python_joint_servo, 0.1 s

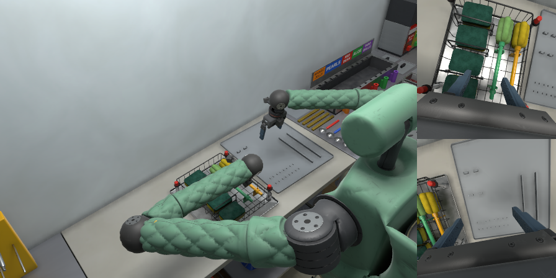R joints 59 55 -65 116 65 -90 55, 721 -275 1012, 18 0 -98, 1 -100 0, 110. L joints 71 38 -93 129 41 -90 94, 610 43 964, 45 1 -89, 1 -100 0, 68. Torso joints 787. Base. Camera -216 740 2171, 62 -43 -66, -61 -79 -6
right.servo_j([1.036, 0.964, -1.138, 2.028, 1.140, -1.578, 0.966])
right.gripper.move(0.110)
left.servo_j([1.232, 0.656, -1.629, 2.259, 0.720, -1.569, 1.633])
left.gripper.move(0.068)
torso.move(0.787)
base.move(0.000, 0.000, 0.000)

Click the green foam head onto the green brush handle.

right.servo_j([1.035, 0.966, -1.138, 2.028, 1.139, -1.577, 0.966])
left.servo_j([1.276, 0.713, -1.560, 2.251, 0.979, -1.566, 1.546])
left.gripper.move(0.098)
